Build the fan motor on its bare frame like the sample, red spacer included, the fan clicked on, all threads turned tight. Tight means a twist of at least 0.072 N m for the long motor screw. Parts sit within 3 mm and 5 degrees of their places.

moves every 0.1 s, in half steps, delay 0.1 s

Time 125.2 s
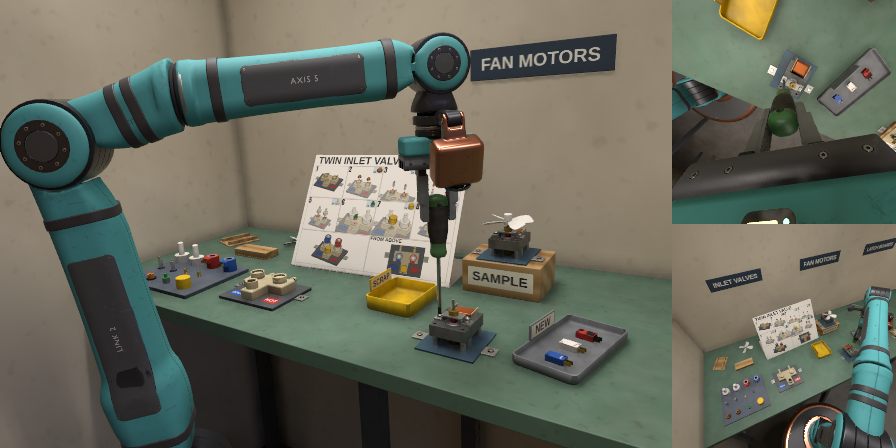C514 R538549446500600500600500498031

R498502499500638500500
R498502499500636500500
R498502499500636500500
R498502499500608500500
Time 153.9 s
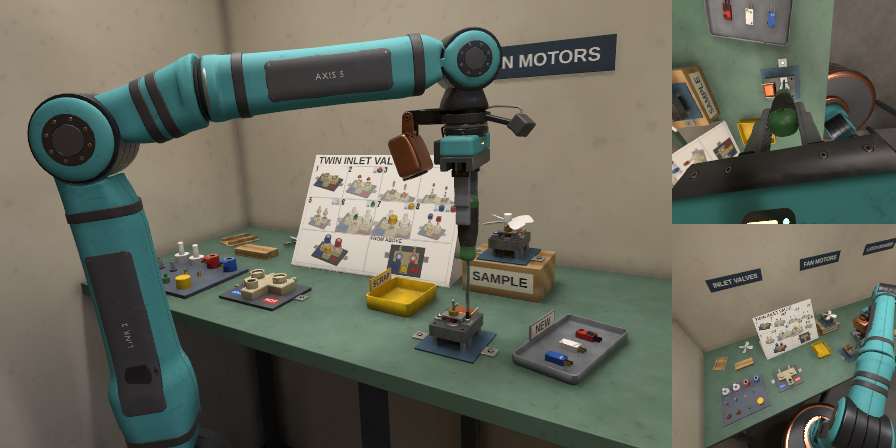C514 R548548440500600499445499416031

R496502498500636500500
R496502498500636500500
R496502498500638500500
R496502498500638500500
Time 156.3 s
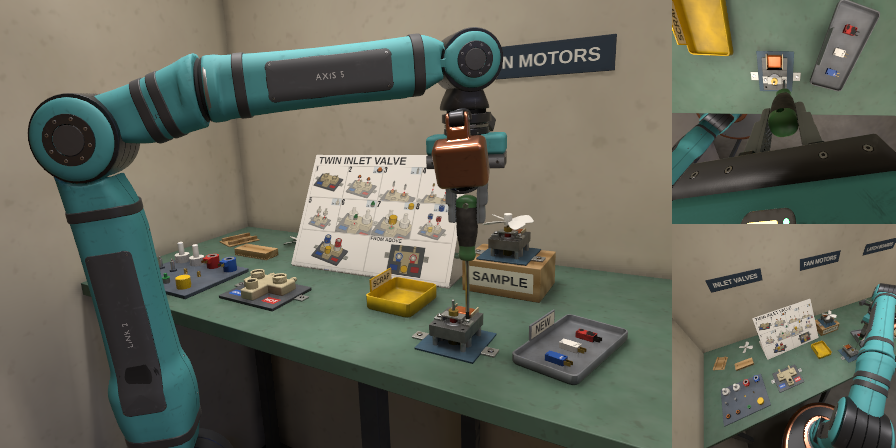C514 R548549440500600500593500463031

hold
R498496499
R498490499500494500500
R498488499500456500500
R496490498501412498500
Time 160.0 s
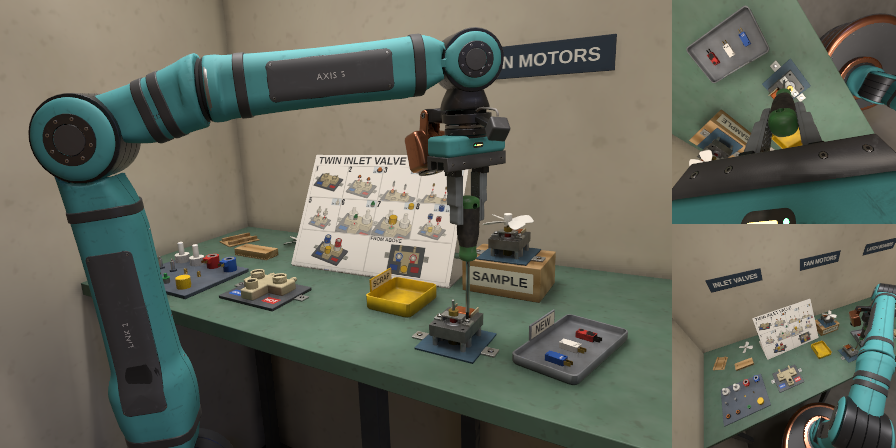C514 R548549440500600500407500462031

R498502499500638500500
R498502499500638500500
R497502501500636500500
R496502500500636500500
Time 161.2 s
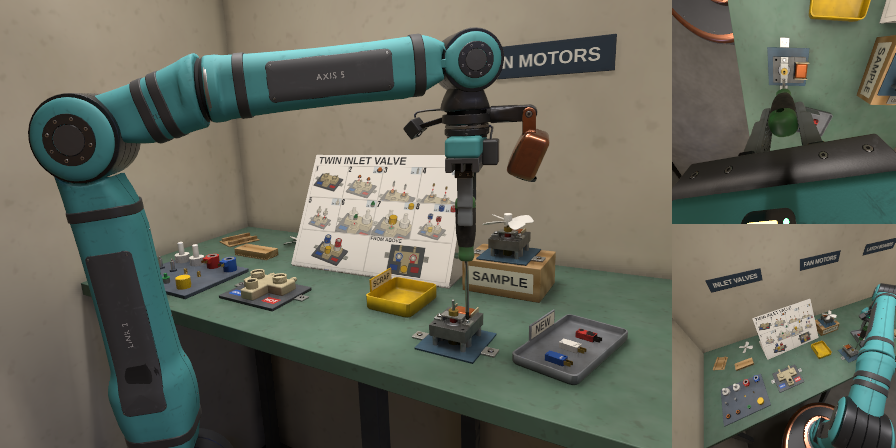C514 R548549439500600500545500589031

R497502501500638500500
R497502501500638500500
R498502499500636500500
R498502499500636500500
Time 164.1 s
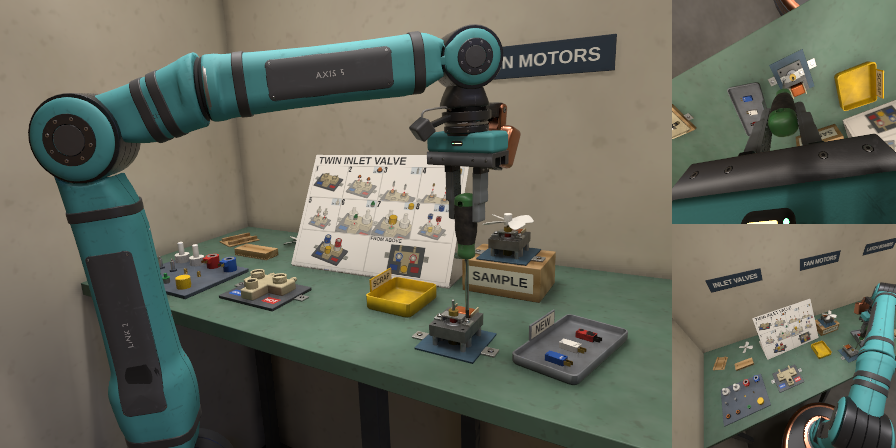C514 R548548440500600500424500565031

R498496499500364500500
R498498499500364500500
R496498500500366500500
R497498501500366500500
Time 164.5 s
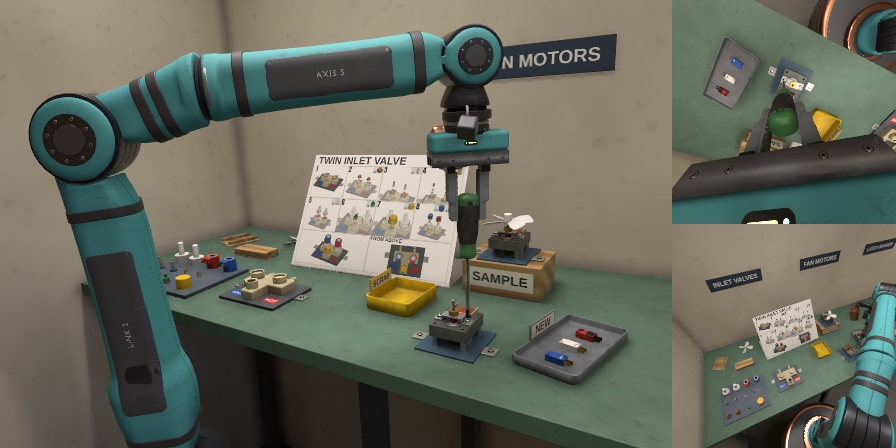C514 R548547439500600500401500489031

R498496499500366500500
R498496499500366500500
R498498499500368500500
R497504501500402500500
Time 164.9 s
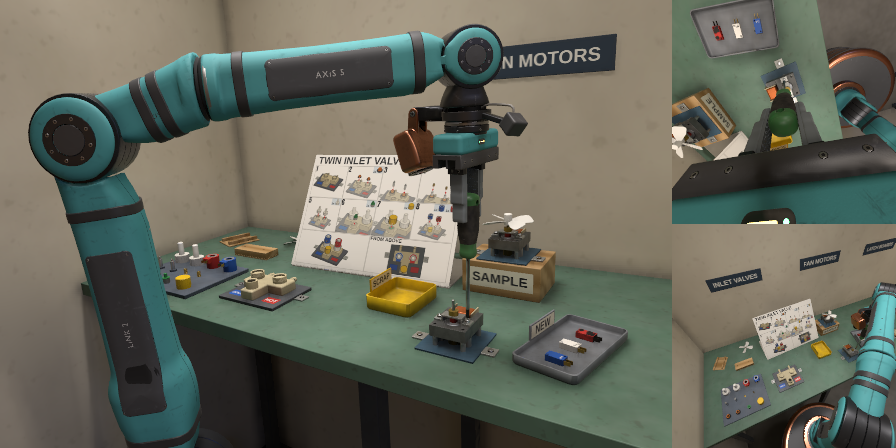C514 R548548439500600500439500421031

R496510500
R496508498498516499500
R498504499500574500500
R498502499500614500500
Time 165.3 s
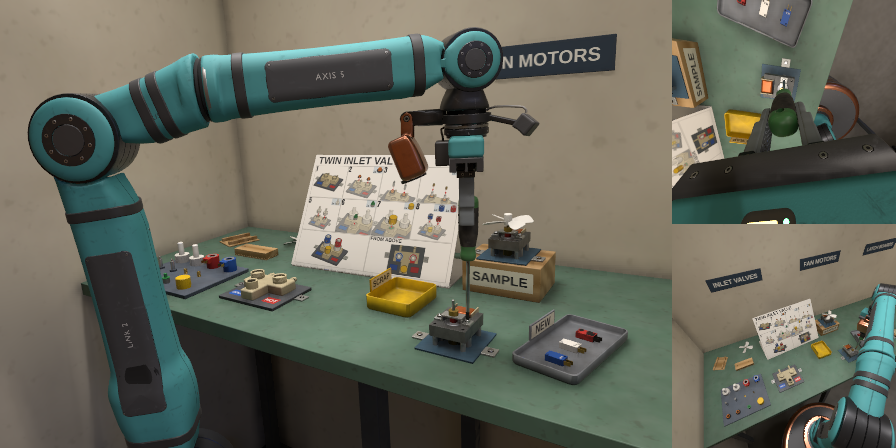C514 R548549440500600500473500404031

R498502499500630500500
R498502499500636500500
R498502499500636500500
R498502499500636500500
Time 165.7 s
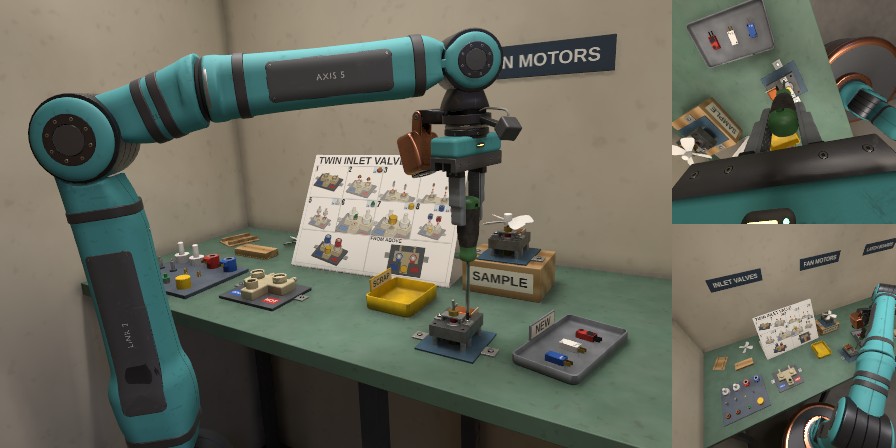C514 R548549440500600500417500444031

R496502500498636499500
R496502500498636499500
R496502498500638500500
R496502498500638500500
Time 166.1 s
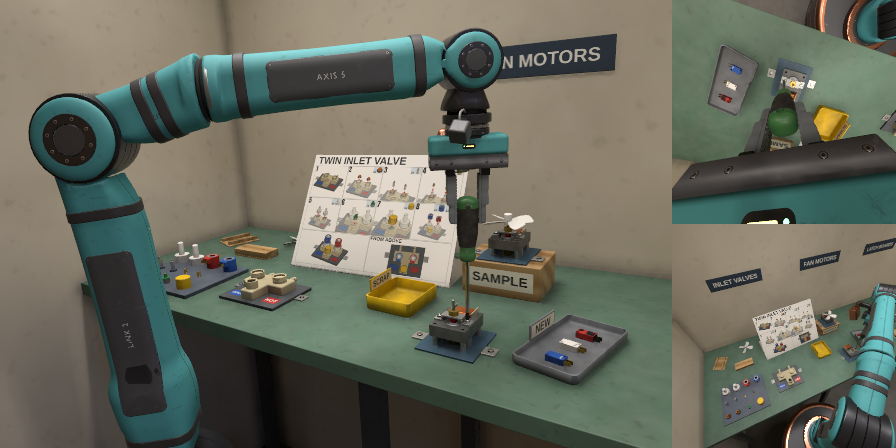C514 R548549440500600499402500521031

R498502499500638500500
R497502501500636500500
R497502501500636500500
R497502501500636500500
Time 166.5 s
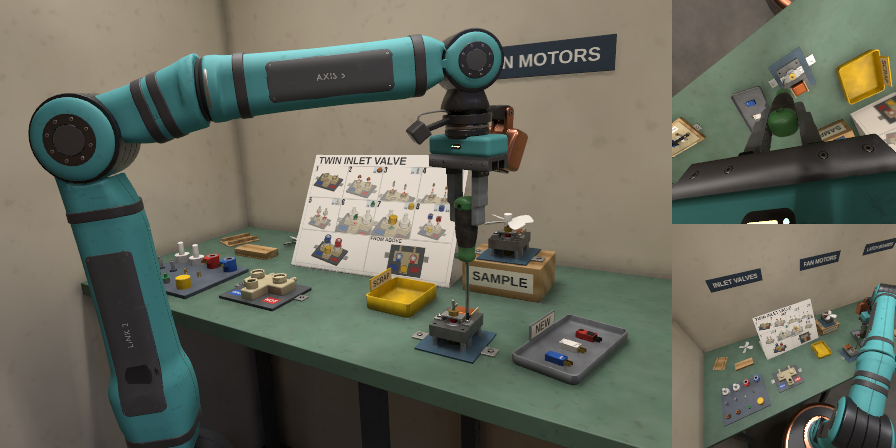C514 R548549440500600500449500586031

R497502501500636500500
R498502499500636500500
R496502498500636500500
R496502498500636500500
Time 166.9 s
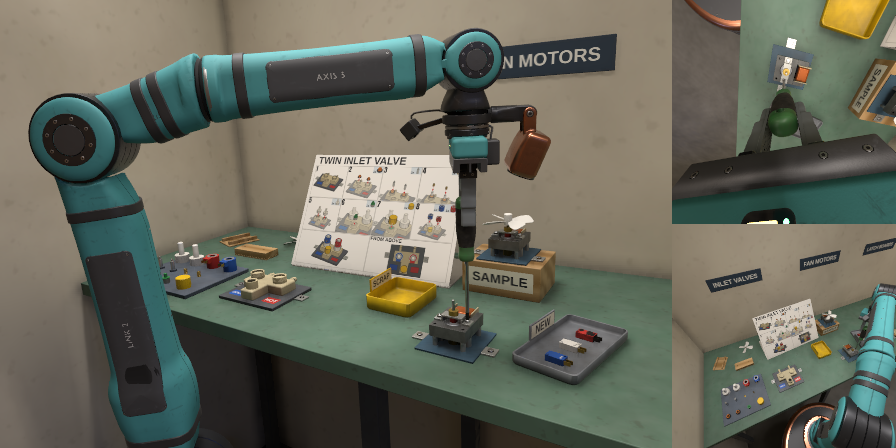C514 R548549440500600500526500597031

R497502501500638500500
R497502501500638500500
R497502501500636500500
R498502499500636500500
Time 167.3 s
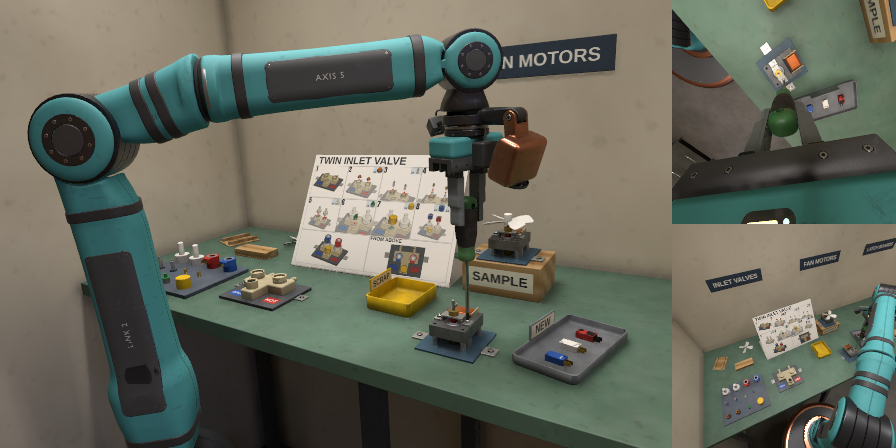C514 R548549439500600500588500548031

R498502499500636500500
R498502499500608500500
R498502499500566500500
hold
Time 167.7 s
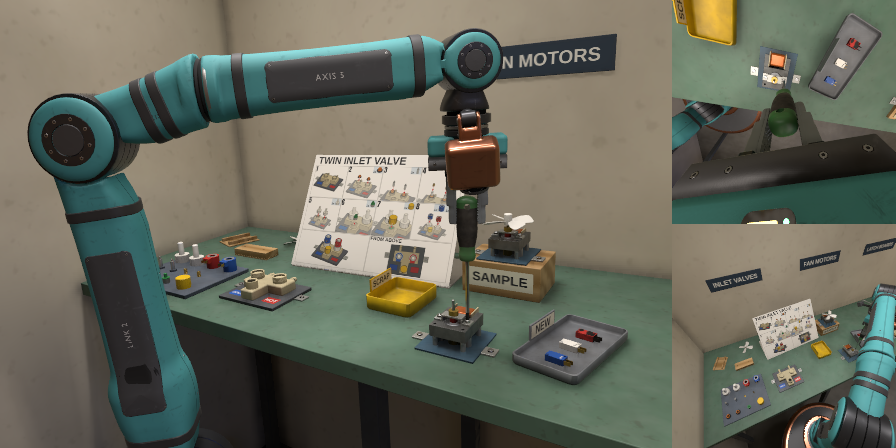C514 R548549439500600500596500473031

hold
hold
hold
R497496501
R497490501500494500500
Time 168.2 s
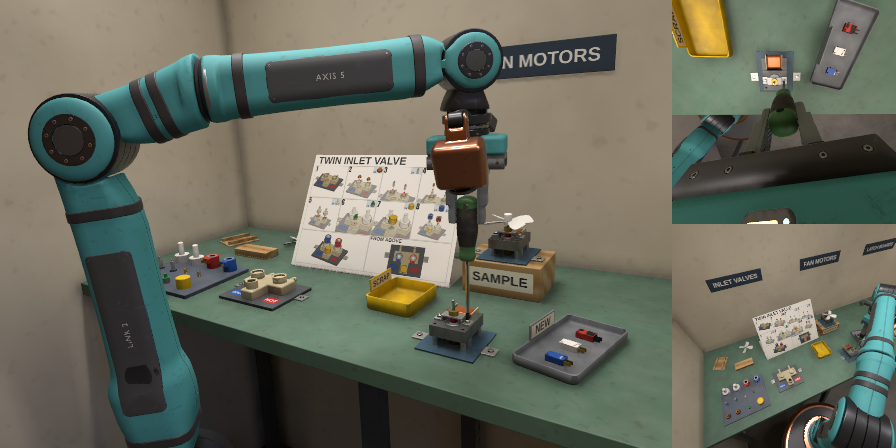C514 R548549439500600500592500462031

R498488499500456500500
R496490498501412498500
R496494498501380498500
R496496500501370498500
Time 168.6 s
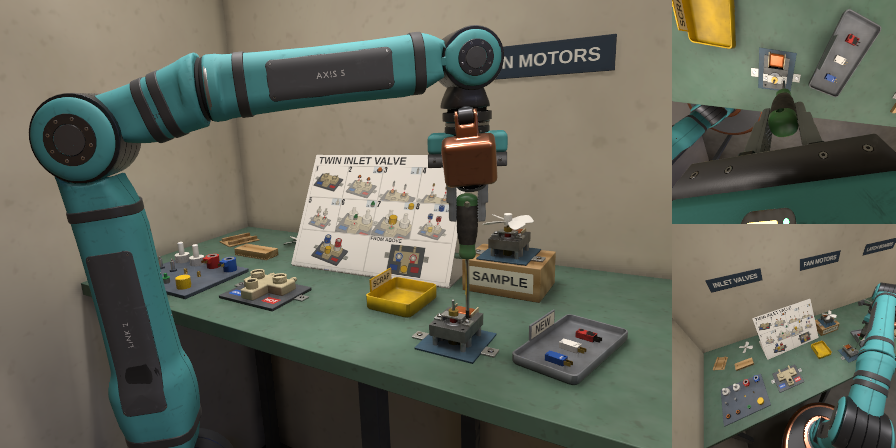C514 R548548439500600500599500483031

R497496501500366500500
R497498501500366500500
R498498499500366500500
R498498499501366498500
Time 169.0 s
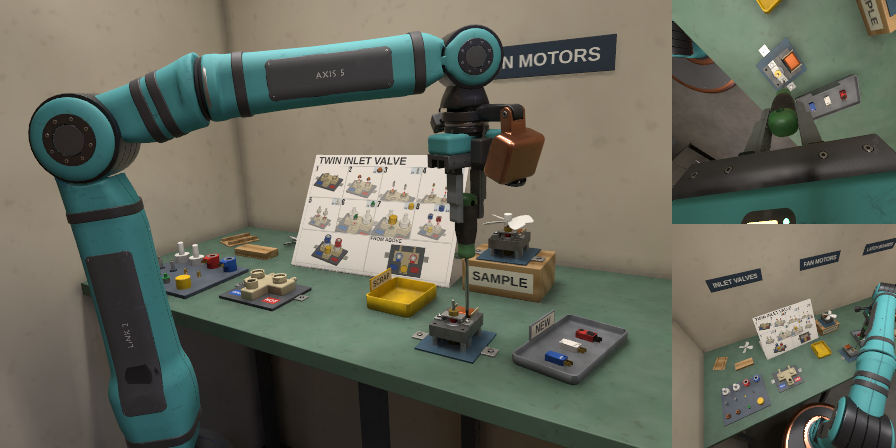C514 R548548440500600500581500558031

R496496498501366498500
R496496498500366500500
R496496498500366500500
R497498501500364500500
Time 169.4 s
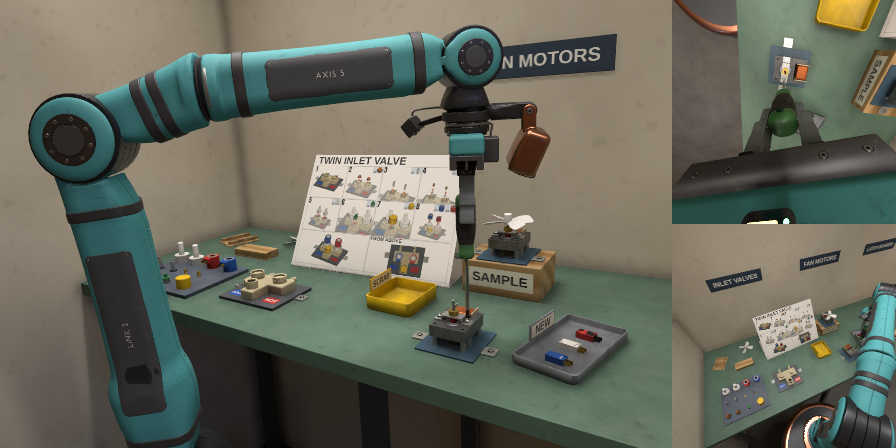C514 R548548439500600500514500599031

R497498501500364500500
R497496501500364500500
R498496499502366501500
R498496499502366501500
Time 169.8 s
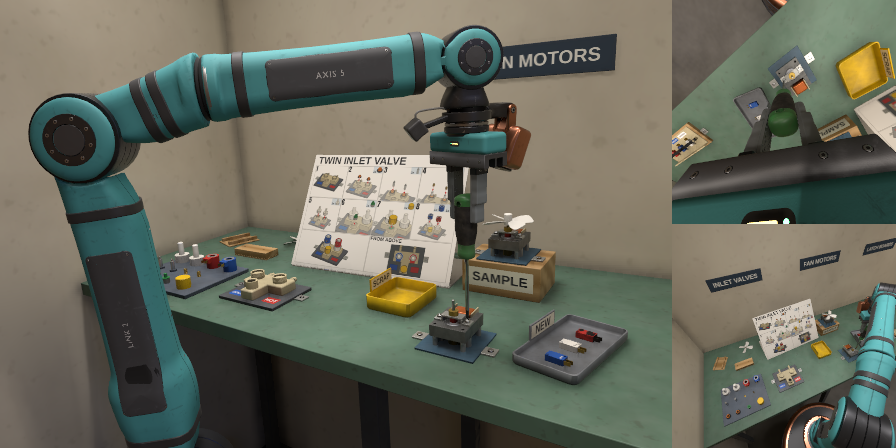C514 R548548440500600500438500578031

R498498499500366500500
R496498498500366500500
R496498498500366500500
R496496498500366500500
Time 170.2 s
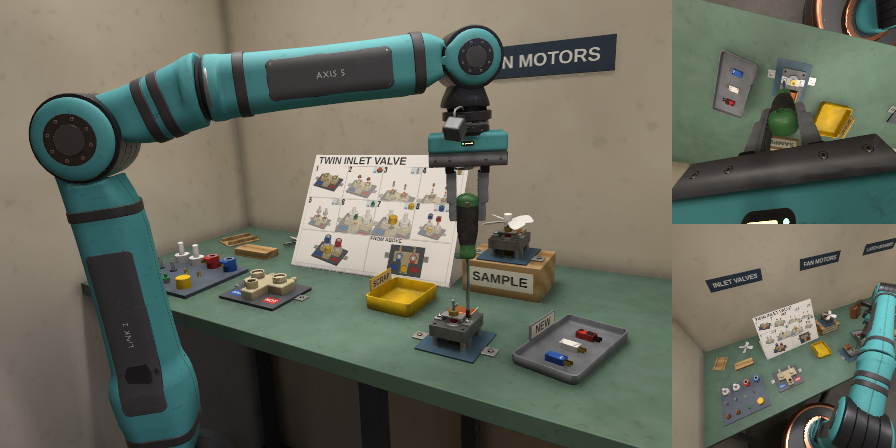C514 R548548440500600500400500510031

R497496501500364500500
R497496501500364500500
R497498501500366500500
R498498499500368500500
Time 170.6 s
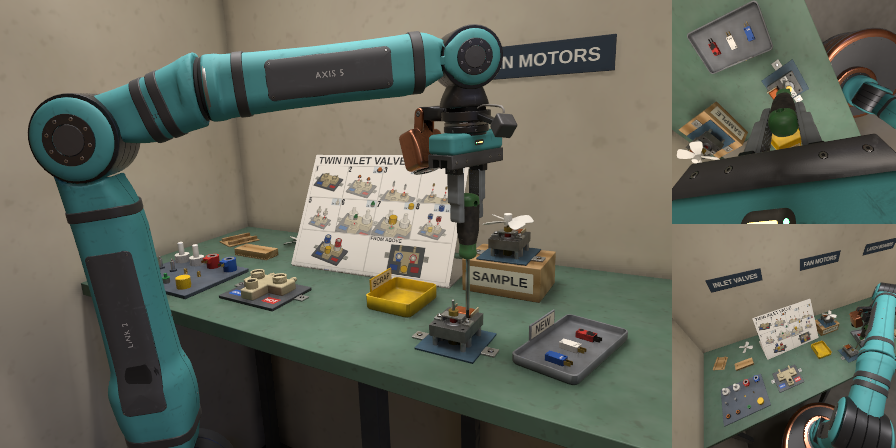C514 R548548440500600500424500435031

R498504499500402500500
R498508499
R498510499498516499500
R497504501498574499500
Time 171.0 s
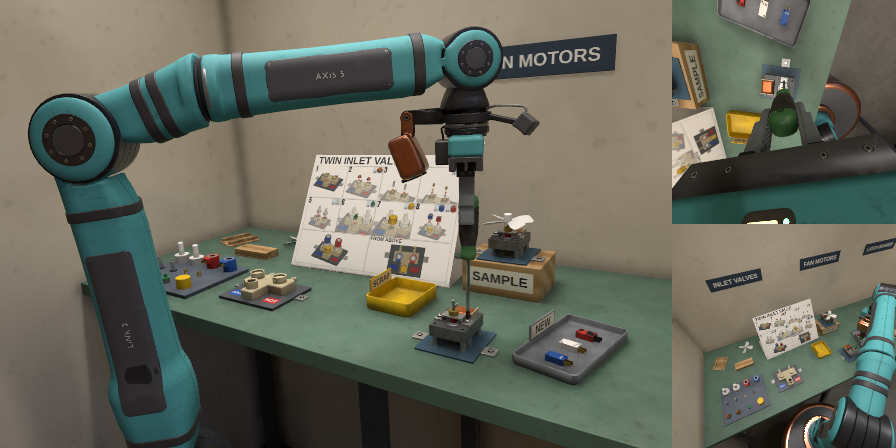C514 R548549439500600500476500403031

R498504499500614500500
R498502499500630500500
R496502498500636500500
R496502498500636500500
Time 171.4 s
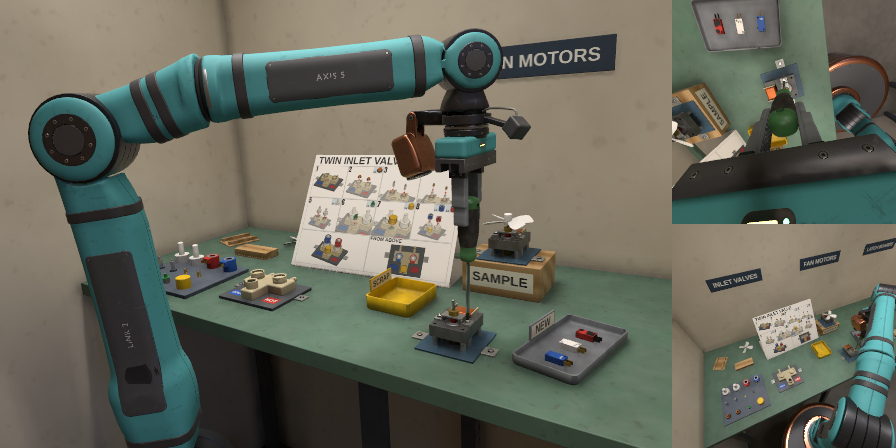C514 R548549440500600499430499429031

R496502498501636498500
R496502498500636500500
R497502501500638500500
R497502501500638500500
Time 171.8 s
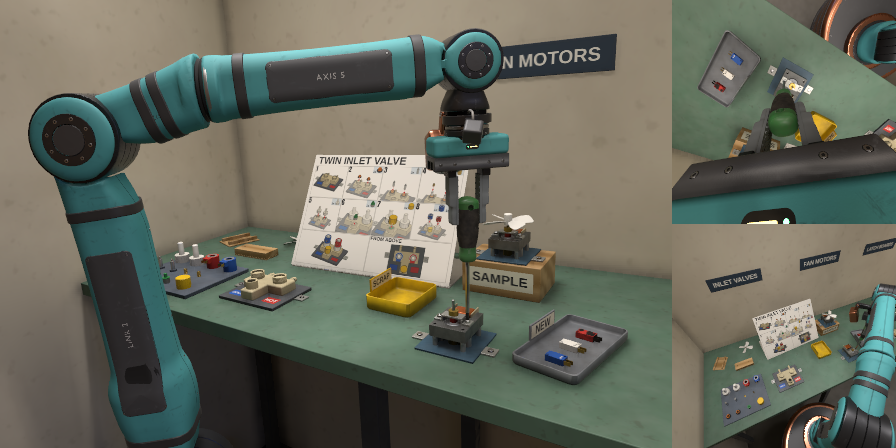C514 R548549439500600500400500501031

R497502501500636500500
R496502498500636500500
R496502498500636500500
R498502499500638500500
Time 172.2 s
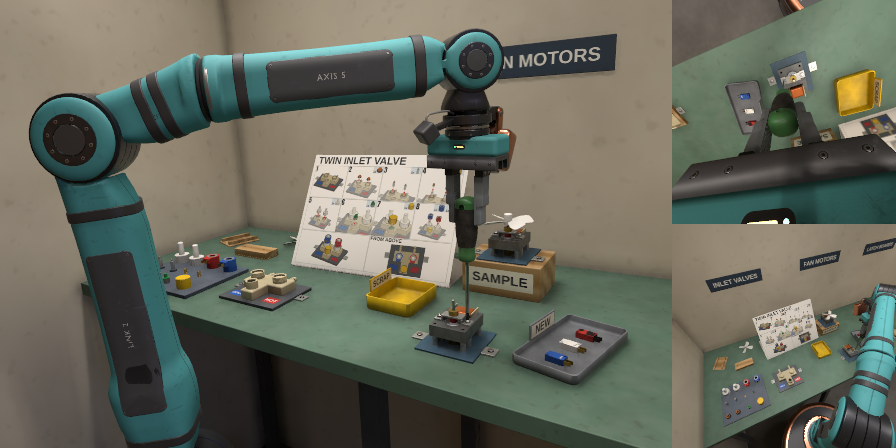C514 R548549440499600500432500573031

R497502501500636500500
R497502501500636500500
R497502501498636499500
R497502501500638500500
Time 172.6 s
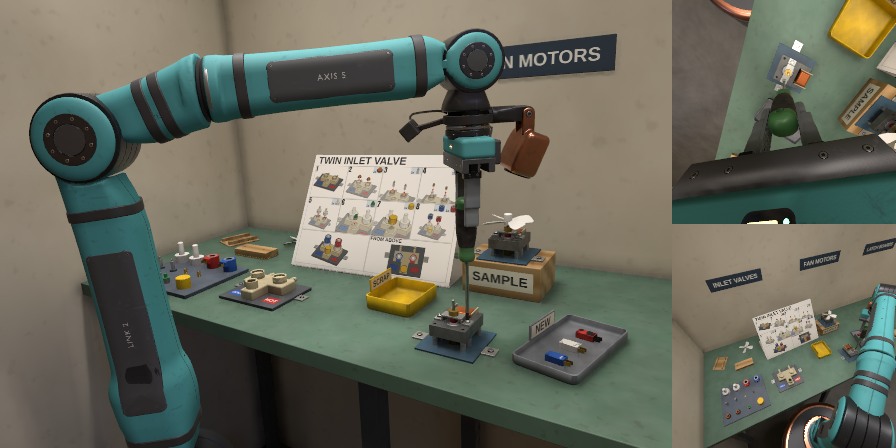C514 R548549439499600500506500600031

R497502501500636500500
R498502499500636500500
R498502499500634500500
R498502499500602500500
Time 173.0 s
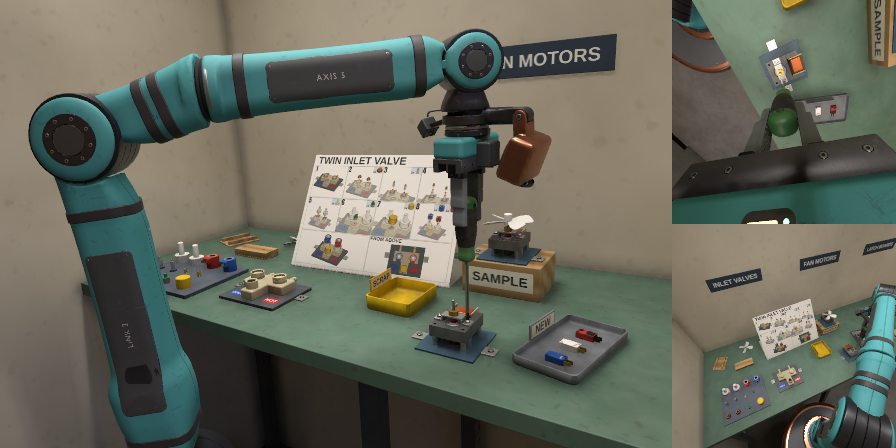C514 R548549440500600500576500565031

R497502501500558500500
hold
hold
hold
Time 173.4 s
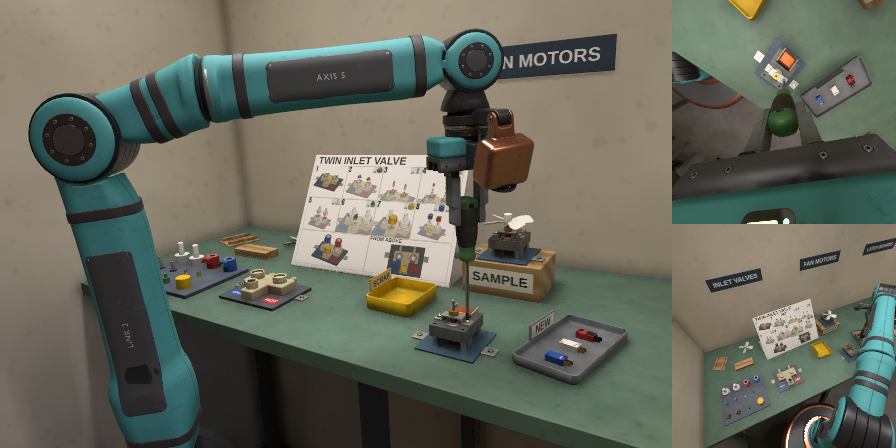C514 R548549440500600500596500527031

R496502498501498498500
R496500498501494498500
R496486500501492498500
R496468504
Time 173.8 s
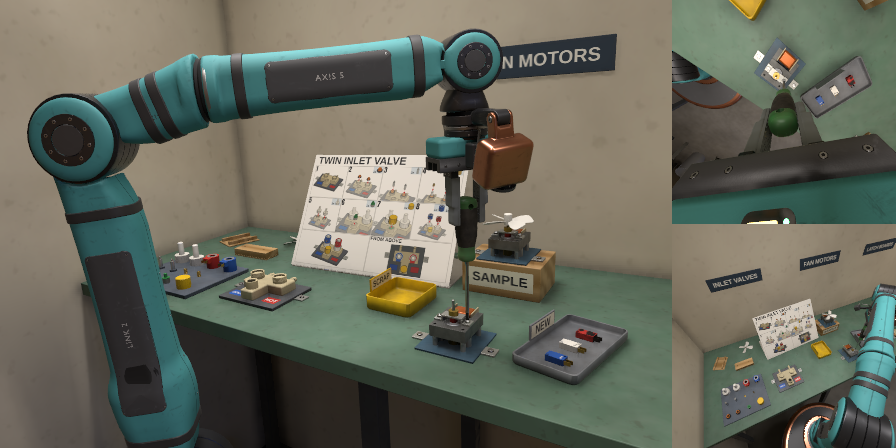C514 R548549440500600500596500529031

R483440525499494497500
R471424550496494496500
R454434580494492495500
R442454603495490493500
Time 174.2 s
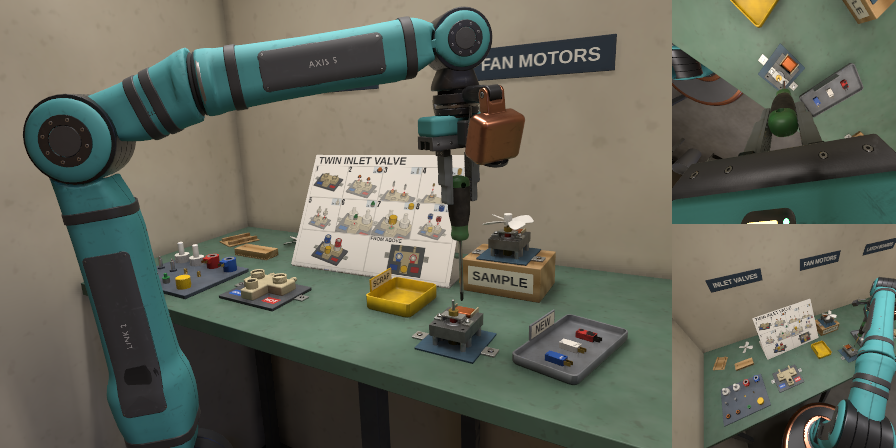C514 R545540445502600499595499533031

R433478614496490494500
R428490618496490494500
R426496618496490496500
R425498617494490495500
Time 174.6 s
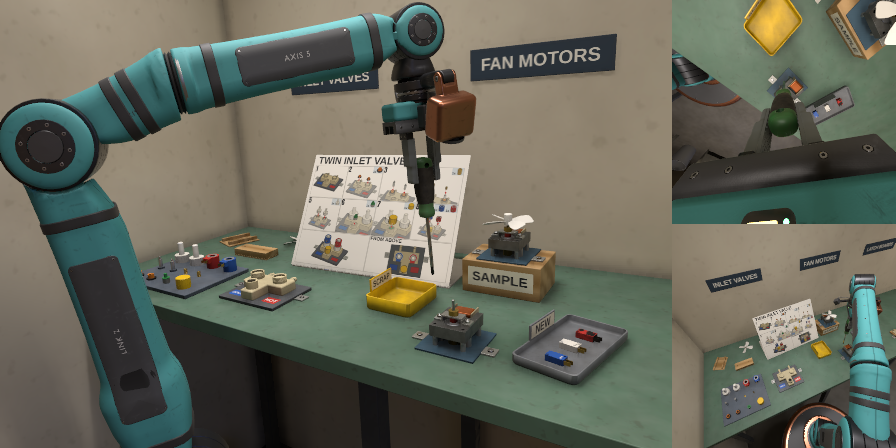C514 R534536464506600495592496538031

R423500616495488493500
R419502614495488493500
R417502613495488493500
R416500612494488495500
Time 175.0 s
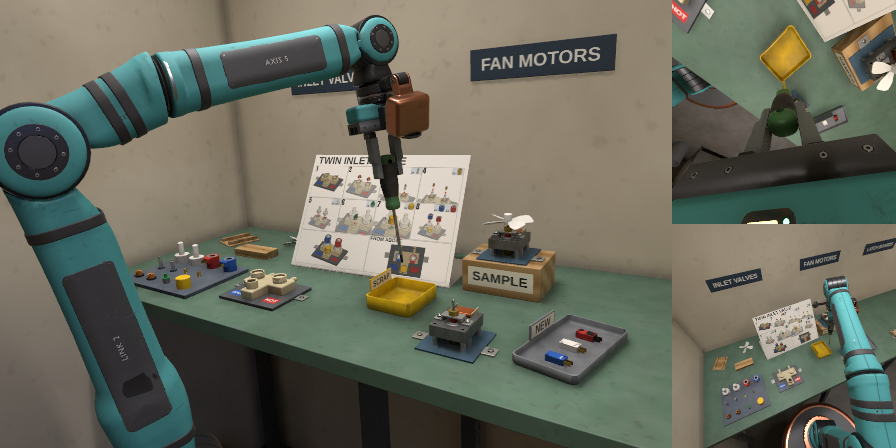C514 R520536484511599491589494544031

R414500611494488495500
R413502609494488495500
R411502608494488495500
R408504606494488495500
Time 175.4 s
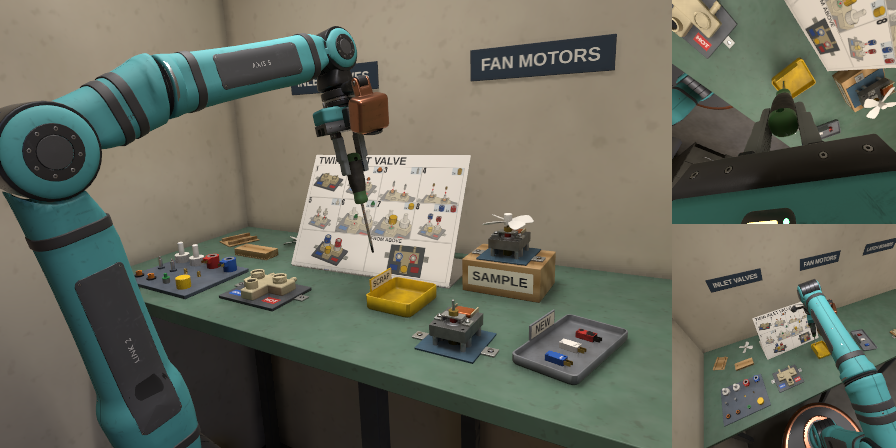C514 R506536503516598487586493551031

R407502603493490496500
R405502602491490496500
R404502600491488496500
R401506601491488496500
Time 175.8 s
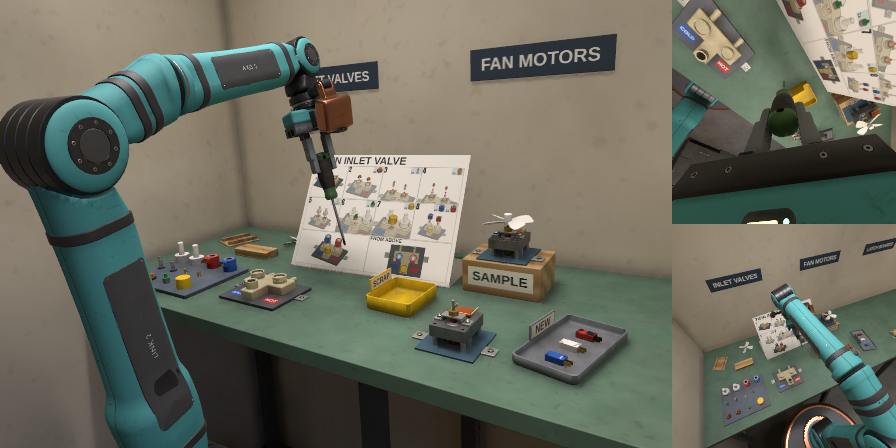C514 R490537521520597483582493557031

R399504597491488496500
R397504596491488496500
R396504594491488496500
R397506592491490496500
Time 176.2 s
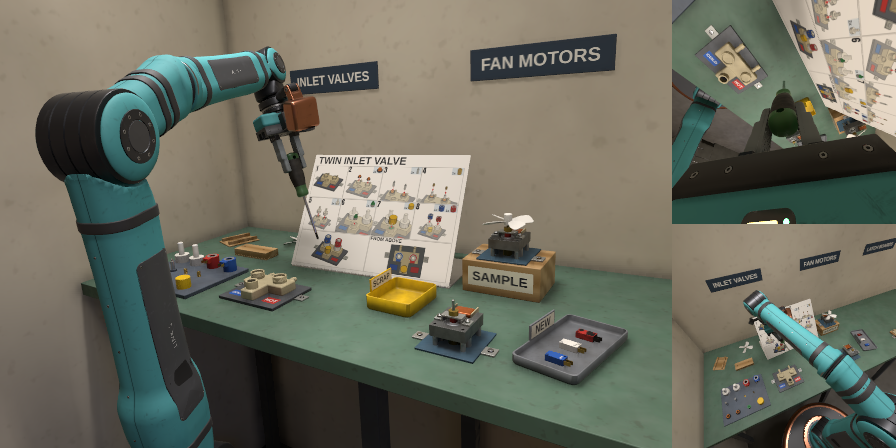C514 R472537537525595480577493563031

R393506590491490496500
R392506587491490496500
R390506586491490496500
R390506584490490497500
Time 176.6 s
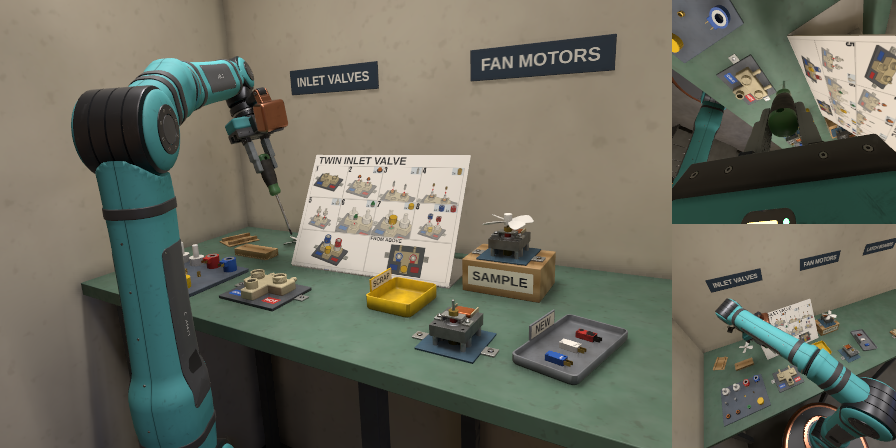C514 R454538553530592476573494568031

R389506581490490497500
R388510578490490497500
R391524576491490496500
R397546569491490496500
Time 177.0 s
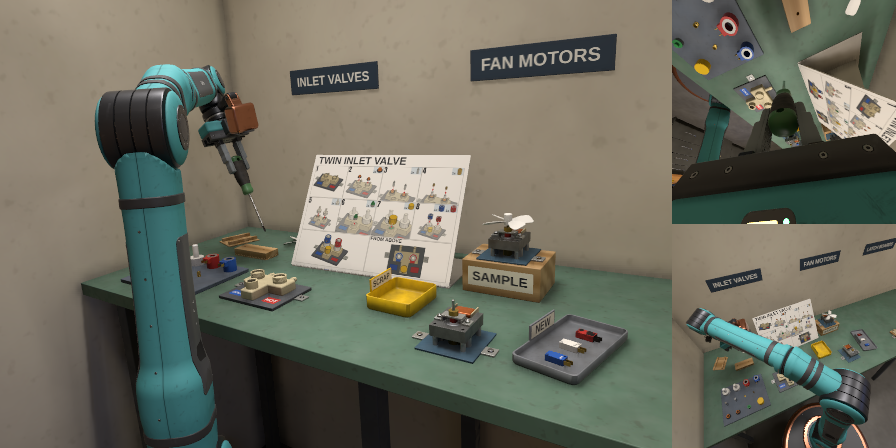C514 R435540567534590473569496573031

R415576554490492497500
R437600538490492497500
R463606522492494498500
R481596511494494499500
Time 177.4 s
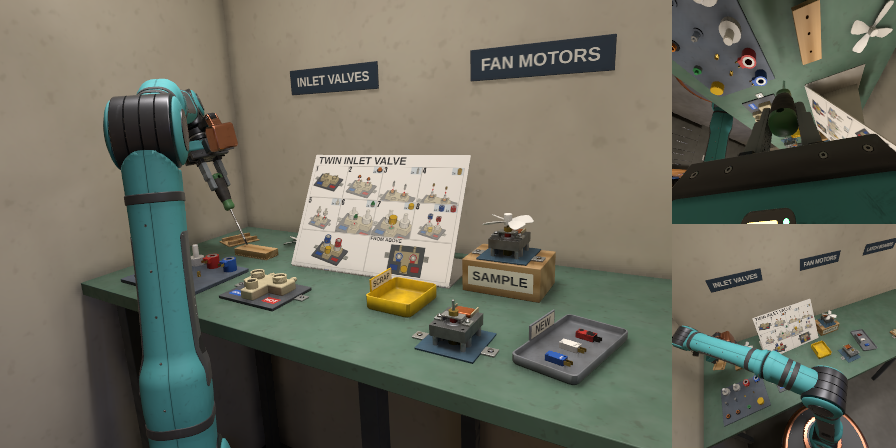C514 R421554576538588470565499576031

R492570503
R498544499
R499520497
hold
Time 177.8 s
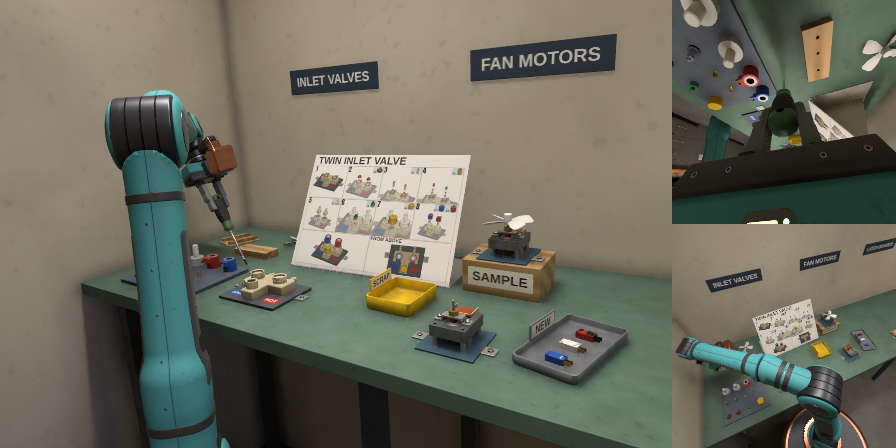C514 R419566577538587468563500578031

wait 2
R501498498
hold
R502498496
hold
R502498496
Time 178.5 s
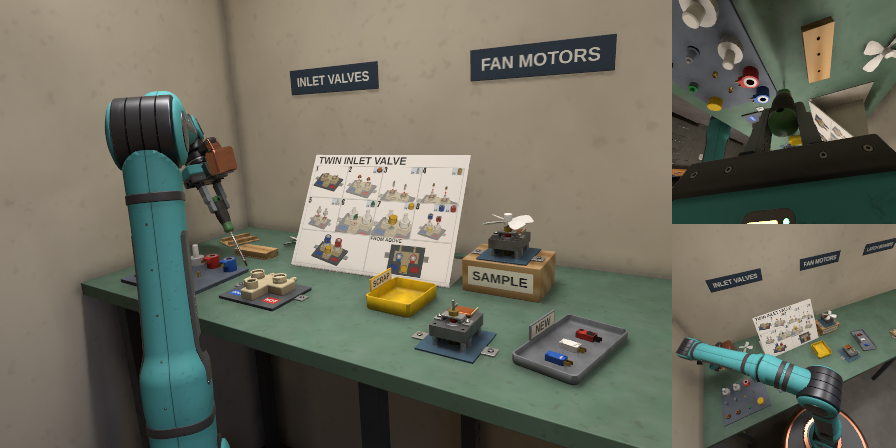C514 R419566577538587468563501578031

hold
hold
R494504504503500504508
R484514510505500509500
R468532524509502518500
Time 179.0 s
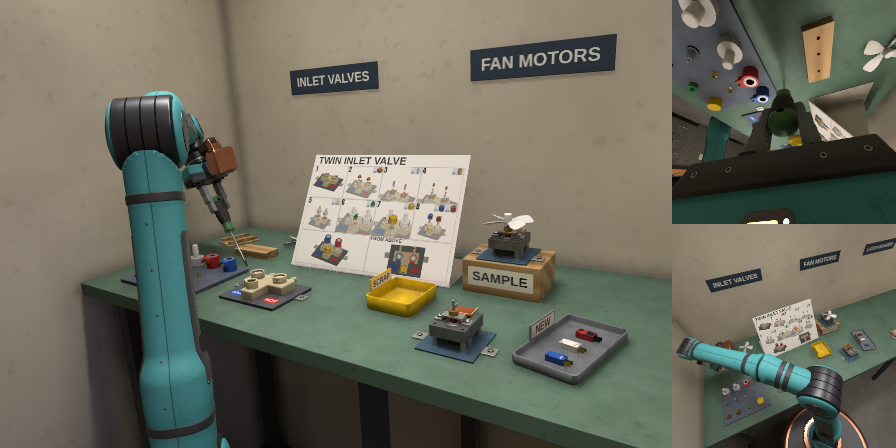C514 R419566577538587468563501578031

R454548535511504528500
R446564542514506536500
R443578543516506539500
R447588539517504542500
